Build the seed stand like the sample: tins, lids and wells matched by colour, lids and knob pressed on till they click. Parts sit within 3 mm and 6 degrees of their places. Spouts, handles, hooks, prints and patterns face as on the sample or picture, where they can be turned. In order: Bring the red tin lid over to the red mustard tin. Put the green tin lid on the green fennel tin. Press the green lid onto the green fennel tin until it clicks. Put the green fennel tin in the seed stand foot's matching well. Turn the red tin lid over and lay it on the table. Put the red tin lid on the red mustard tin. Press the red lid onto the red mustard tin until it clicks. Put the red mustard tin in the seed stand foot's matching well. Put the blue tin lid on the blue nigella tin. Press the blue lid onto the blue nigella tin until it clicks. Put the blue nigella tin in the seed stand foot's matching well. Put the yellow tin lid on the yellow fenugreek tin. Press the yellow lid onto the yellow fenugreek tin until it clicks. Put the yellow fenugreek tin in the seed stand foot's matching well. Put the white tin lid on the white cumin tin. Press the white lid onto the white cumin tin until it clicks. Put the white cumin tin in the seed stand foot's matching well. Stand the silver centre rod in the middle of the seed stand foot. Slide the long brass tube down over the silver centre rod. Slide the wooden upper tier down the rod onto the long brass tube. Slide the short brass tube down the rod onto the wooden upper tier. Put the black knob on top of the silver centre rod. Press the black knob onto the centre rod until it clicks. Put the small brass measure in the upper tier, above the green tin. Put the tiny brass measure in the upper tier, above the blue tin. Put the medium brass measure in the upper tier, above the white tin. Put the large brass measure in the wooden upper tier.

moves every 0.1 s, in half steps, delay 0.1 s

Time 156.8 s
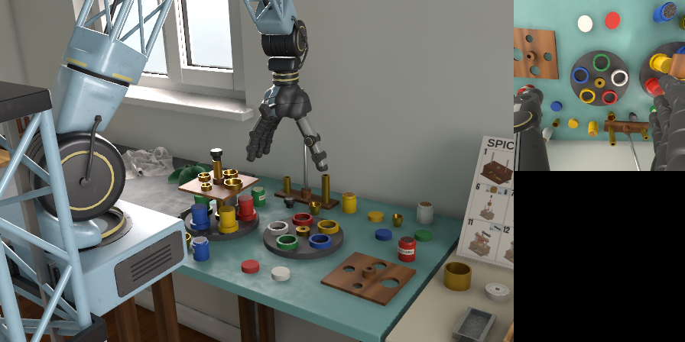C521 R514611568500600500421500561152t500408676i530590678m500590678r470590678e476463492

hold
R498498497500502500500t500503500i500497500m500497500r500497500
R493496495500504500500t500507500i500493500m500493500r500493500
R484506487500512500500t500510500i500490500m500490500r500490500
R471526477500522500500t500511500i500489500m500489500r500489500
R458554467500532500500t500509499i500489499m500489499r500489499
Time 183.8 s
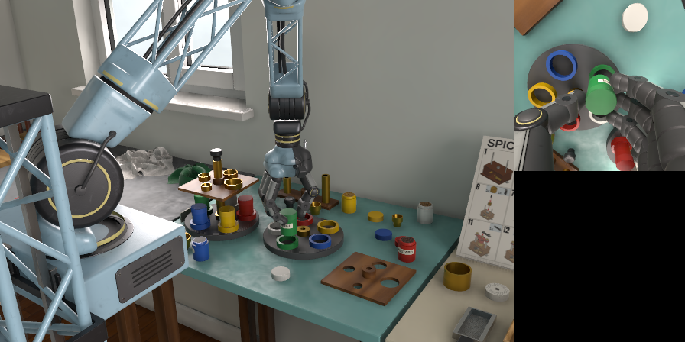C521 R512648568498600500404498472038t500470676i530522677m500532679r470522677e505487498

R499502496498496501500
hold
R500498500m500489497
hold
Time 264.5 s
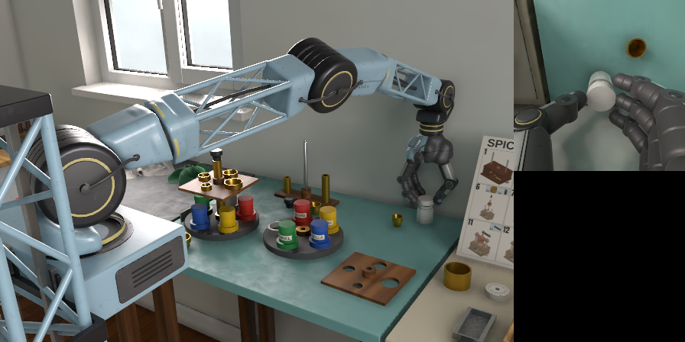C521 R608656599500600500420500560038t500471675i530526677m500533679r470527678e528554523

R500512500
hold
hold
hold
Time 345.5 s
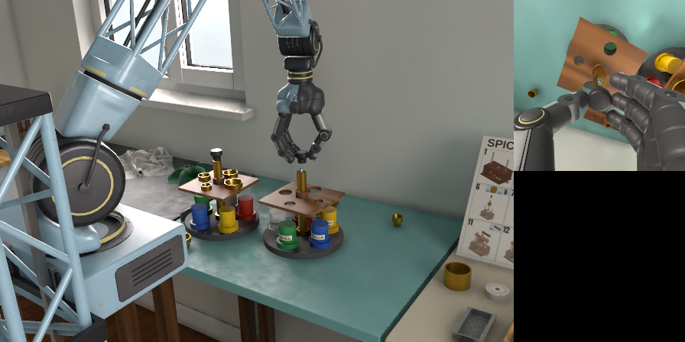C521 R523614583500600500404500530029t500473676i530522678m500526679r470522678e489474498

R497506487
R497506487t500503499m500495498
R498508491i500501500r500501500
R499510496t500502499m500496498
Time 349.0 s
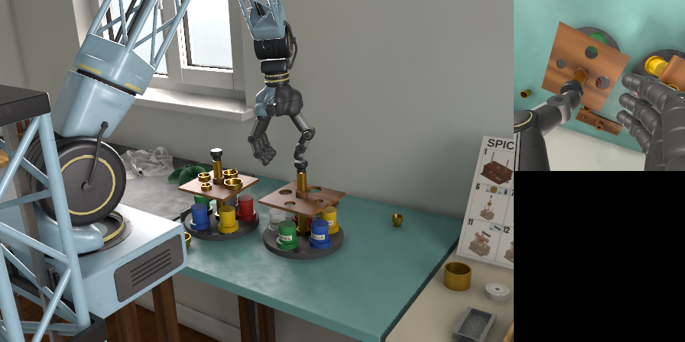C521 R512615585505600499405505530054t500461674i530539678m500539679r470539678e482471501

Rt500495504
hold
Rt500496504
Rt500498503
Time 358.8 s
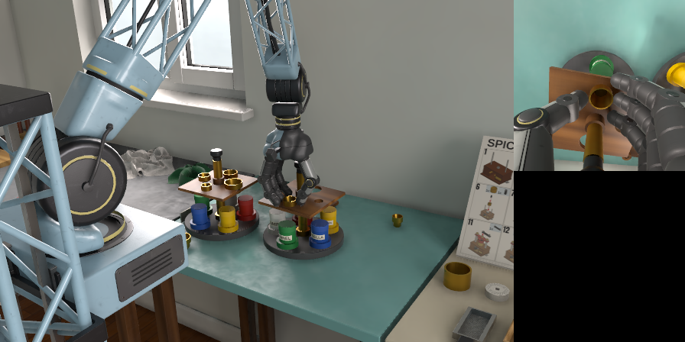C521 R515638570500600500415500553037t500471676i530525677m500531679r470525677e490477504

R500468500m500505499
R500440500m500501499r500506500
R500416500500502500500m500499500
R504396502500504500500
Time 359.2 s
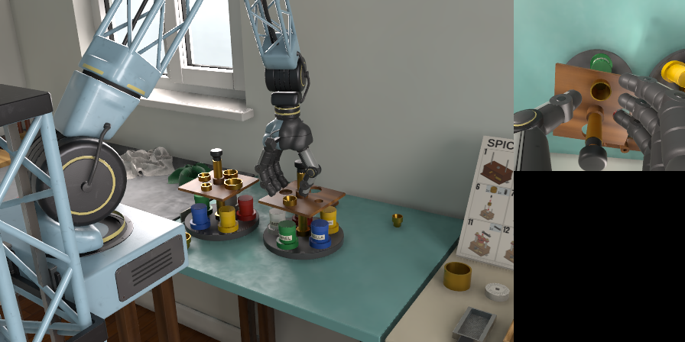C521 R515629571500600500416500554051t500463676i530535678m500537678r470535678e487474500

R510388503500508500500i500501500
R521402507498512501500
R529426508498520501500
R544456514498530501500
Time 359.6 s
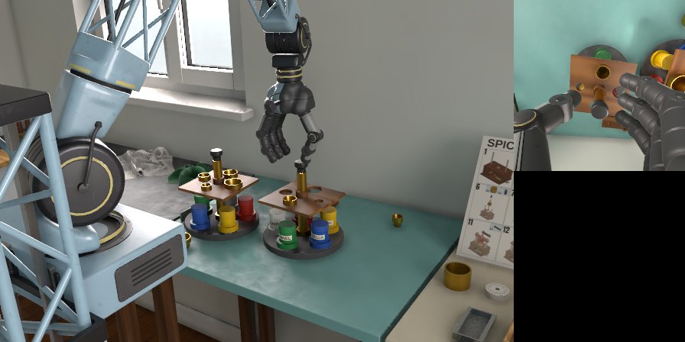C521 R518607572500600500421500561051t500462676i530536678m500537678r470536678e478465491

R558478518500538500500
R575506524500552500500
R592528529500562500500
R603548533500570500500
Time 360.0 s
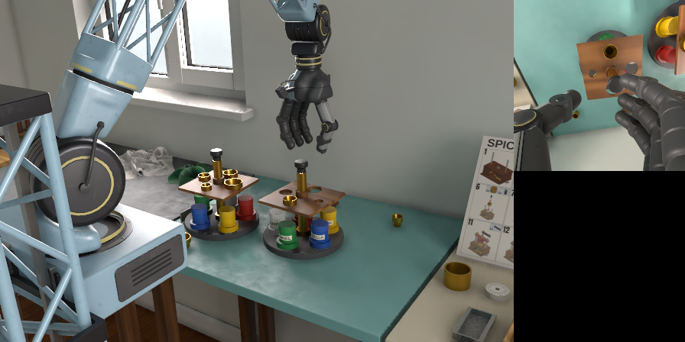C521 R530605575500600500442500581051t500462676i530536678m500537678r470536678e481468493

R604560532500572500500
R603568531502572499500
R602572532500570497500
R600576530500568497500
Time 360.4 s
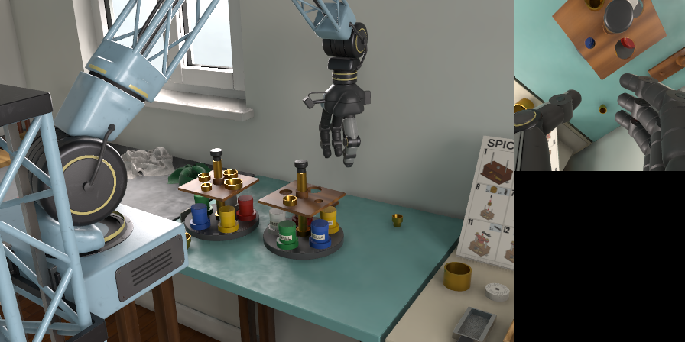C521 R551617582499600500489500599051t500462676i530536678m500537678r470536678e493480505

R596580531500566497500
R594584528500564497500
R589588529502560496500
R584594525502556496500
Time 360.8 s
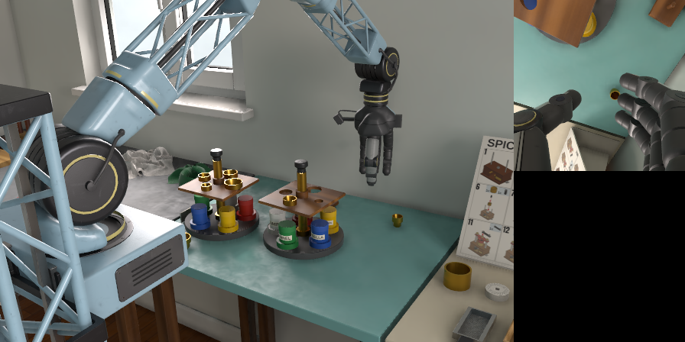C521 R571633588499600499535501594051t500462676i530536678m500537678r470536678e503499518

R577598523503552498500
R561594518502540499500
R541584513502528499500
R521564507500516497500
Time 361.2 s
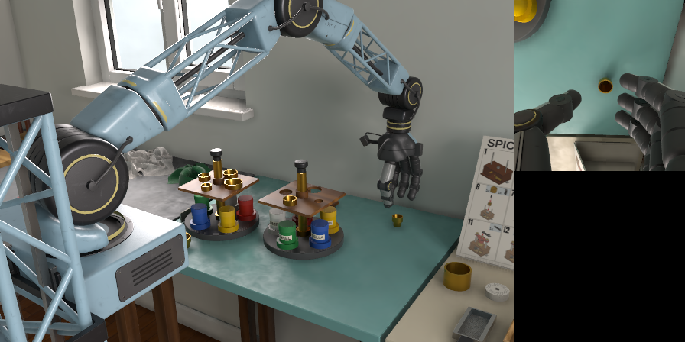C521 R586652592499600499564501577051t500462676i530536678m500537678r470536678e512520527

R510542503
R501520502
R500506500502500499500
hold
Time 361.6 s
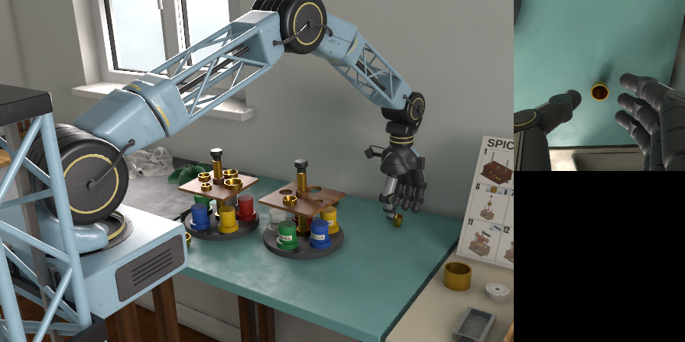C521 R587660593500600499567501574051t500462676i530536678m500537678r470536678e514529530

hold
R500518500t500502500i500498500m500498500r500499500
R500532500t500505500i500495500m500494500r500495500
R500532500t500509500i500492500m500491500r500492500
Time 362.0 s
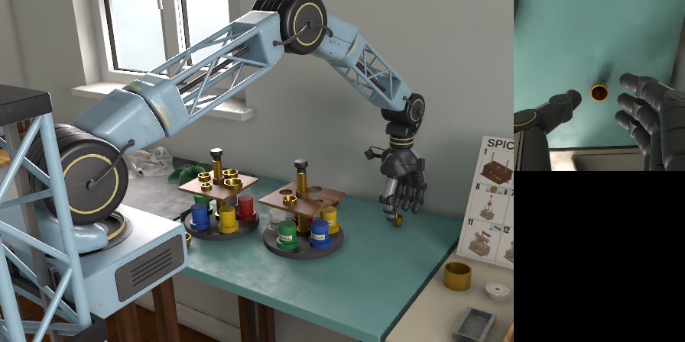C521 R587662593500600500567500574050t500463676i530535678m500536678r470536678e514529530

R500518500t500511500i500489500m500489500r500489500
Rt500512500i500488500m500488500r500489500
Rt500501500i500499500m500499500r500500501
Rt500504499i500498500m500497499r500499500
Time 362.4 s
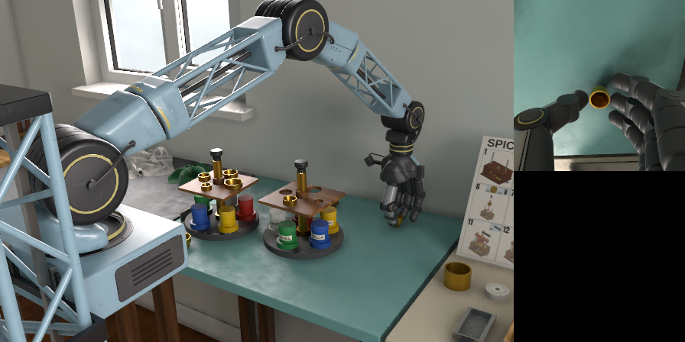C521 R588666593500600500567500574027t500474676i530523678m500524678r470524678e515532531

Rt500506498i500498499m500496499r500498499
Rt500509498i500495499m500494499r500494499
R500498500t500508498m500495499r500495499
R499488498m500494498
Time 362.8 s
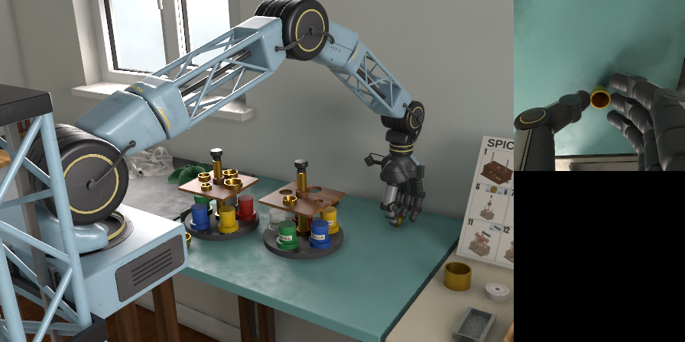C521 R588666593500600500567500574024t500477675i530521677m500524678r470522677e515532531

R496472498i500498500m500492498r500498500
R488444494
R475422491500502500500
R454406483i500499500m500491498
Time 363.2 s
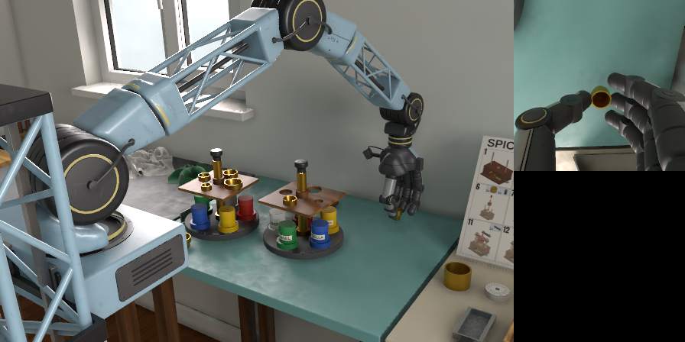C521 R586658592500600500568500574023t500478675i530519677m500525679r470520677e514527529

R435404475500502500500
R420410469500504500500
R409422465498504501500
R398436461498504501500
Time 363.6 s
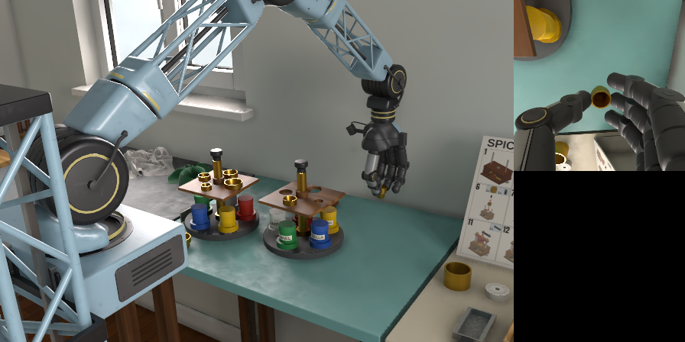C521 R572639587501600501569499572023t500478675i530519677m500524679r470520677e504505524

R391448459498504501500
R387462457498506501500
R387476457498506504500
R396492460
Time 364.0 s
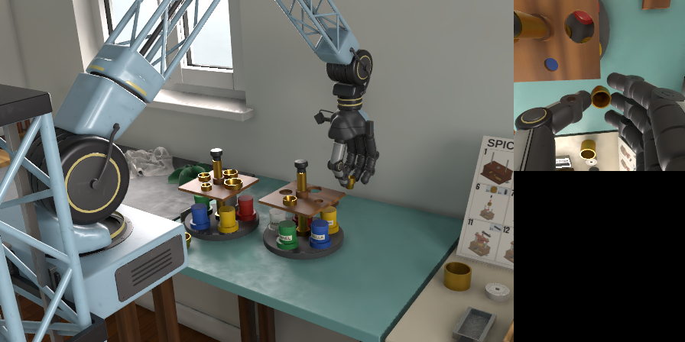C521 R550630579501600501572499570023t500478675i530519677m500524679r470520677e489486518

R410502464498504501500
R437512476
R462514487498502501500
R488510494
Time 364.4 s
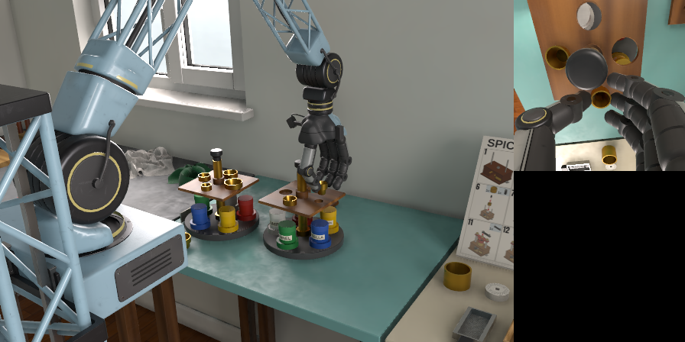C521 R534630573501600500573499568023t500478675i530518677m500524679r470520677e479477514

R496504498
hold
hold
R499504498
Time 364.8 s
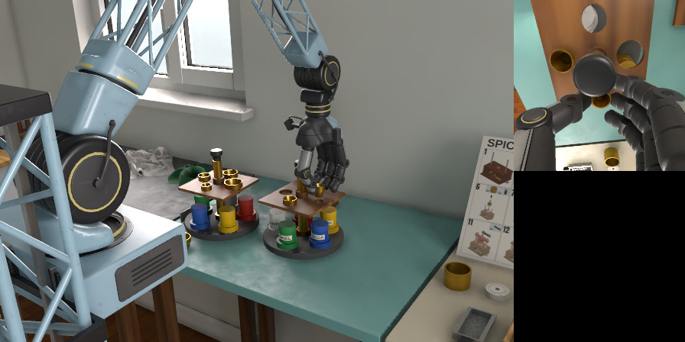C521 R533631572500600500573500568023t500478675i530518677m500524679r470520677e479477515

R498506497t500505499i500499500m500490497r500499500
R498508497
R500510500
R500514500
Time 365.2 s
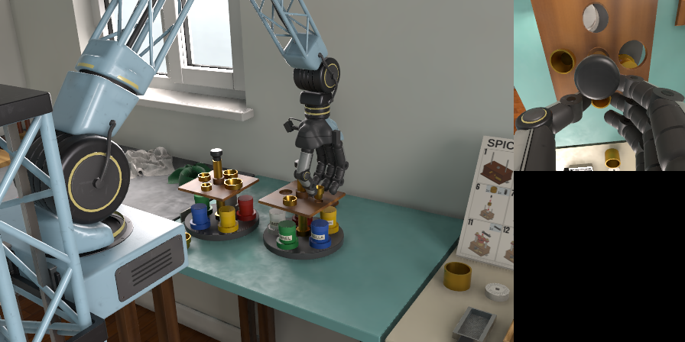C521 R532633572500600500573500568023t500477675i530518677m500524679r470519677e479478515

R501516502
R501514502
R501512502
hold
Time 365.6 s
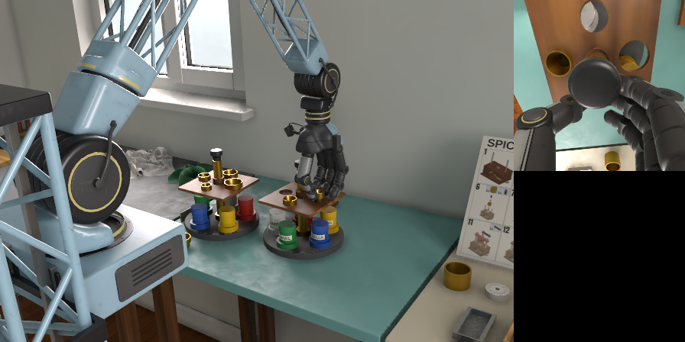C521 R532636572500600500573500568023t500477676i530518677m500524679r470519677e480479516

hold
hold
R500502500t500505499m500492498
R500506500t500502500m500497499
R500506500t500499500m500501500
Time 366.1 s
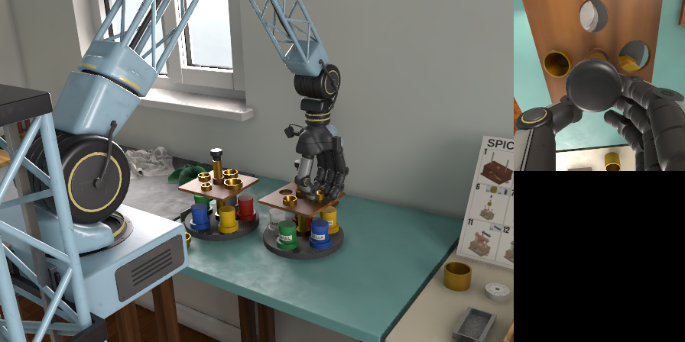C521 R532636572500600500573500568023t500477676i530518677m500524679r470519677e481480517

R500504500i500501500r500501500
R500502500t500499500i500502500m500501500r500502500
Rt500499500m500501500
Rt500497500i500504500m500503500r500504500
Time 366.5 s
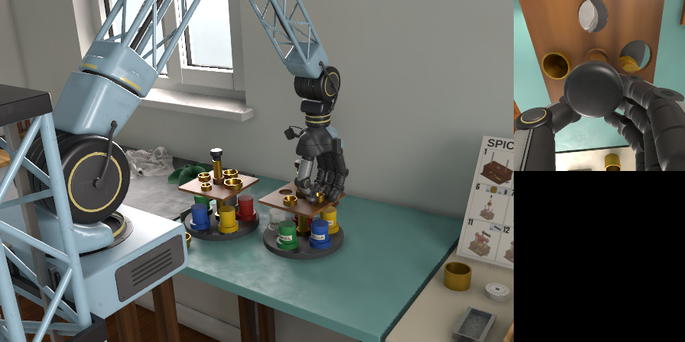C521 R532637572500600500573500568026t500476676i530518677m500526679r470519677e481480517

R500498500t500492499i500509500m500507499r500508500
R500486500t500490500i500512501m500510499r500511501
R500470500t500488500i500514501m500511499r500513501
R500440500t500488501i500514501m500510500r500513501
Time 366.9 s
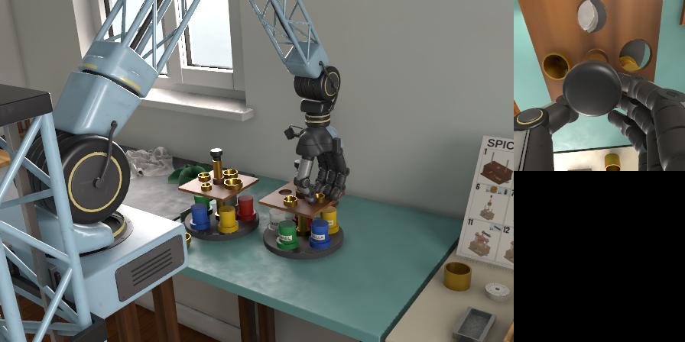C521 R532637572500600500573500568037t500470676i530526677m500531678r470526677e481480517

R497414500500498500500t500488500i500513500m500509500r500512500
R490398503500492500500m500505500
R478398505500486500500r500505500
R465416507500478500500
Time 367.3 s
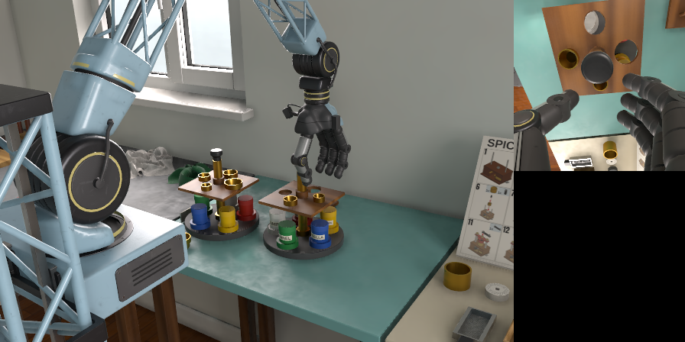C521 R532621572501600500572499569061t500458676i530541678m500542678r470540678e475472510

R451438509498468501500
R429462513498452501500
R408478516498440501500
R388498520498428501500
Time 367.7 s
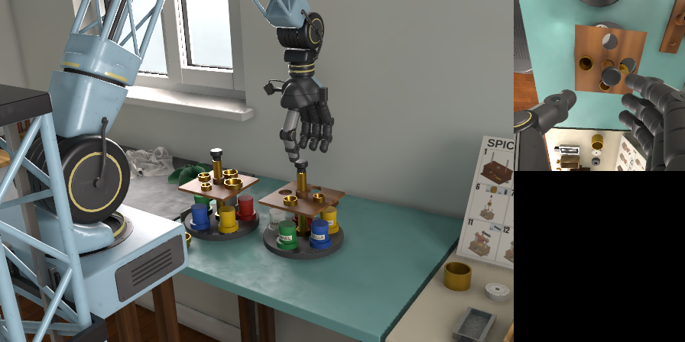C521 R522607574501600500554499584064t500455676i530543678m500542678r470542678e467465503

R379514522500420500500
R377528521498418501500
R377536521500420503500
R379542522500422503500
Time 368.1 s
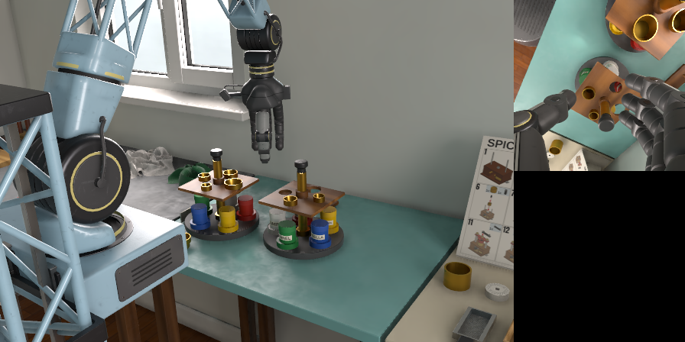C521 R494610579501600500495500600064t500455676i530543678m500542678r470542678e460462502

R381548520501422502500
R384552521501422502500
R384556521500424500500e504522540
R388560520500426500500e504528550
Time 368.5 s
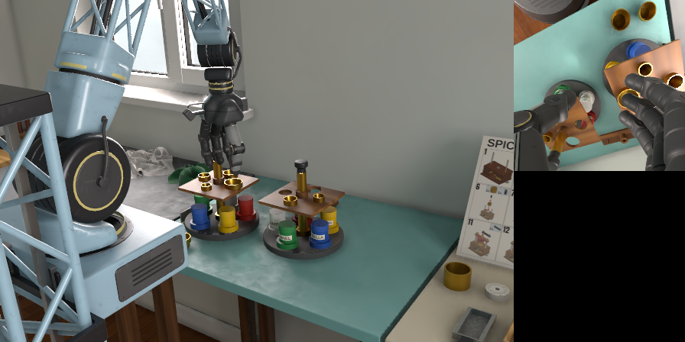C521 R473619583500600500448500585064t500455676i530543678m500542678r470542678e459464506

R391564520501428502500
R394570518500432503500
R397578518500434503500
R407586518501440502500
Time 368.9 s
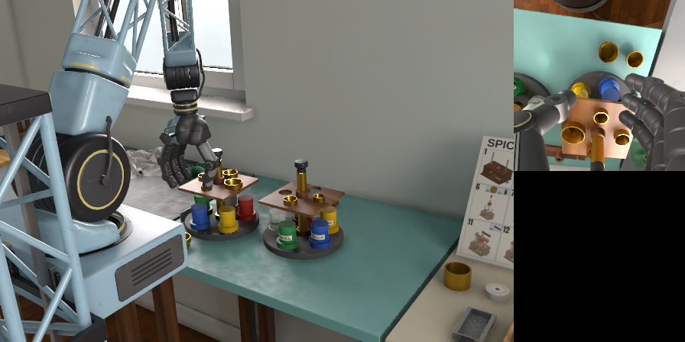C521 R450632587500600500412500548064t500455676i530543678m500542678r470542678e459470518

R417590515503446500500
R436590510500458500500
R457584506500472500500
R477564503501484502500
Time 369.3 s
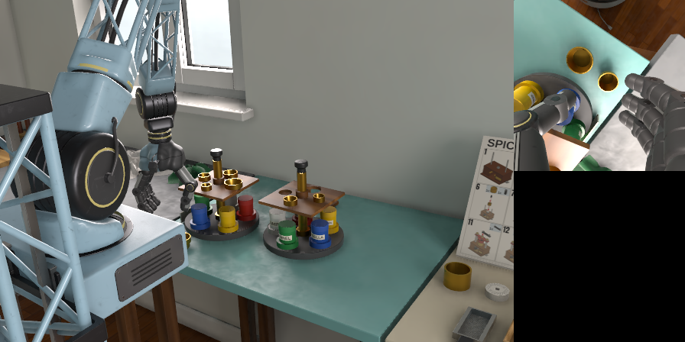C521 R433650590500600499401500511064t500455676i530543678m500542678r470542678e455482535

R490542500
R499518498
R501506502
hold
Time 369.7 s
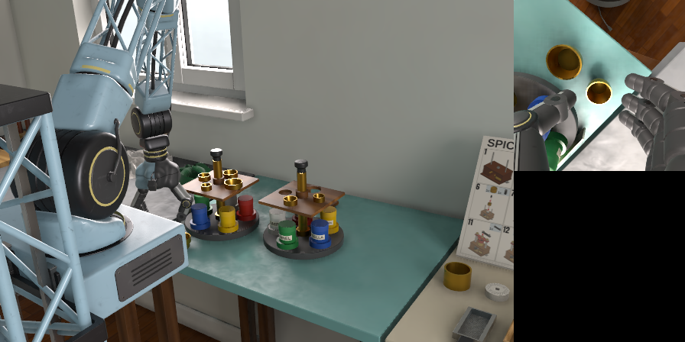C521 R430660591500600499400500504064t500455676i530543678m500542678r470542678e453489543

hold
R502516499t500502500i500498500m500498500r500498500
R503530500t500505500i500495500m500495500r500495500
R501530502t500509500i500492500m500491500r500491500
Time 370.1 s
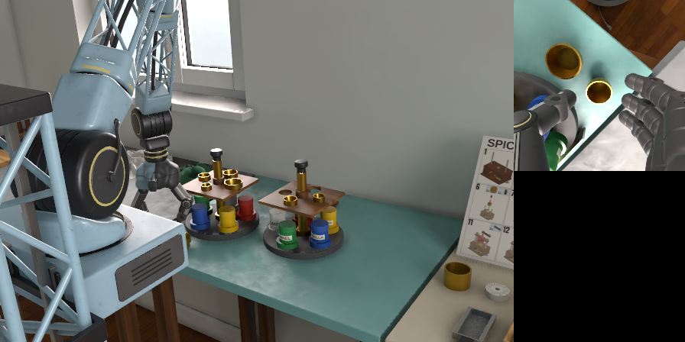C521 R430661591500600500400500504063t500455676i530543678m500542678r470542678e453489543

R500518500502500499500t500511500i500489500m500489500r500489500
R499506498t500512500i500488500m500488500r500488500
Rt500501500i500499500m500499500r500499500
Rt500505499i500498499m500498499r500497499
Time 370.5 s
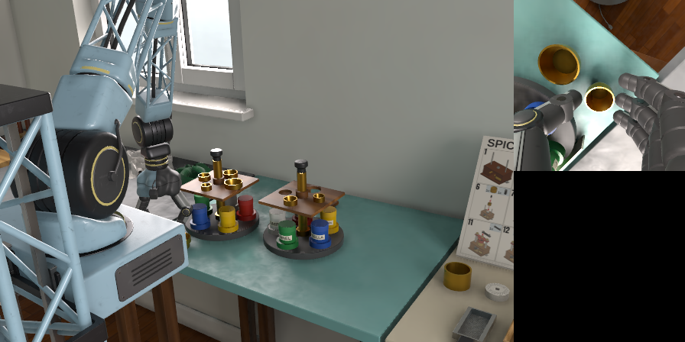C521 R430666591500600500400500504043t500465676i530532678m500531678r470531678e451492546

Rt500501500i500498500m500499500r500498500
Rt500501500i500495500m500499500r500495500
R500498500t500499500
R502486499t500501500i500501500r500500499
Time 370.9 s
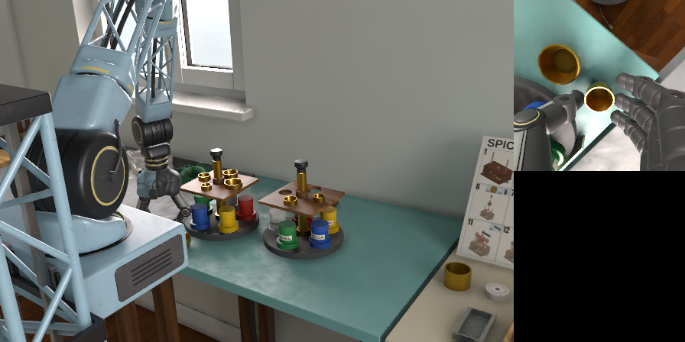C521 R430666591500600500400500504039t500467676i530529678m500530678r470528678e451492546

R503466498500502500500t500504499i500500499m500497499r500499499
R513436494500508500500t500507498i500499499m500496499r500498499
R525412490500516500500t500508498i500497500m500495499r500497500
R545398482498532501500i500497500
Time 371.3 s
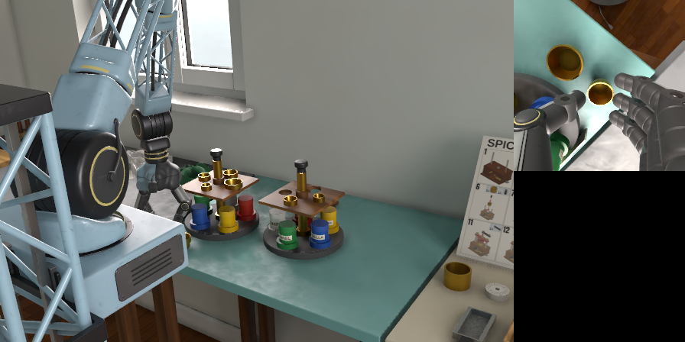C521 R431659591500600500400500506035t500470675i530528677m500528678r470526677e453487541

R564396475498546501500t500499501i500500501m500499501r500500501
R587406472498560501500m500501501
R600420469498570501500t500500501i500499500m500499500r500499500
R573452480498552501500t500499501i500500501m500499500r500499500
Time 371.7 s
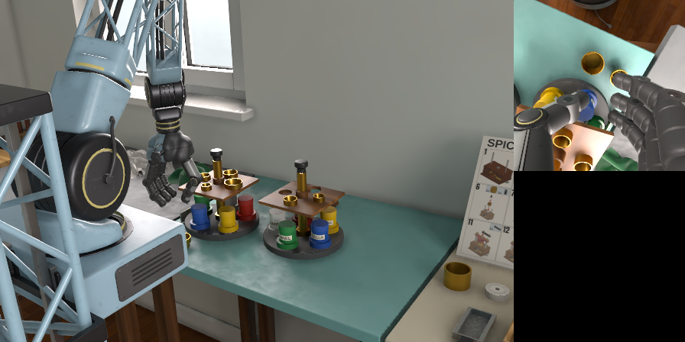C521 R443638586500600501407500536030t500473675i530527678m500526678r470525678e458473523

R532482492t500502500i500498500m500498500
R503500500499504498500t500499500i500499500m500500501r500501500
hold
R500500500
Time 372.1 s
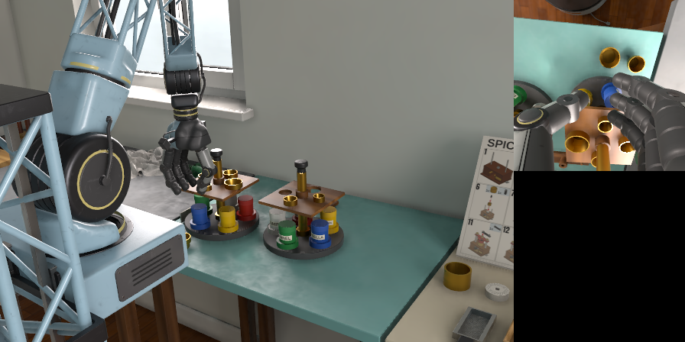C521 R453632583500600500417499556029t500473675i530526678m500525678r470524678e459469516

R500500500t500497500i500502500m500502499r500503500
R496498501500496500500t500494500i500506500m500506499r500506500
R490498503500492500500t500491500i500509500m500509499r500509500
R476508509500484500500t500489500i500511500m500511500r500511500
